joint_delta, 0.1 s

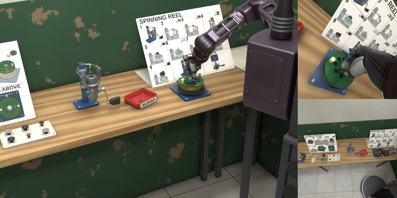R joints 101 42 -122 117 50 -78 117, 496 -174 828, 0 1 -100, 86 -52 -1, 17, tips 12 25 104, 20 54 105, 5 54 105, -8 36 47, -18 35 43. Torso joints 577. Base. Camera -499 1139 1620, 60 -64 -48, -74 -68 -2

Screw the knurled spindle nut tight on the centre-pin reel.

R561358407402701453751485t505521492i498490496m499490496r500500500l500500500 T502 B500500500
